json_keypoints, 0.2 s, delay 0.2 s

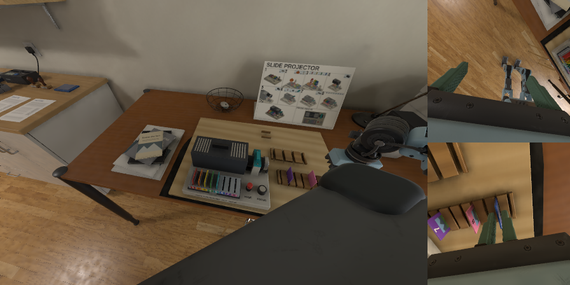R 238 -512 73, 0 -1 -100, -58 -81 1, 12. L 397 303 401, 0 0 -100, 0 -100 0, 110. Base. Head -24 47. Camera 180 -33 521, 62 -28 -73, -41 -91 0
{"right": {"points": [237.8, -510.5, 193.1, 247.1, -499.0, 72.9, 228.5, -525.1, 73.3]}, "left": {"points": [397.0, 303.6, 520.7, 397.3, 238.5, 400.8, 397.1, 368.5, 400.7]}, "base": [0.0, 0.0, 0.000], "head": [-0.423, 0.824]}

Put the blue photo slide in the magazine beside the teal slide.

{"right": {"points": [238.4, -509.3, 186.1, 247.5, -498.1, 65.9, 228.9, -524.2, 66.3]}, "left": {"points": [396.9, 303.7, 520.8, 397.2, 238.6, 400.8, 397.0, 368.6, 400.7]}, "base": [0.0, 0.1, 0.000]}
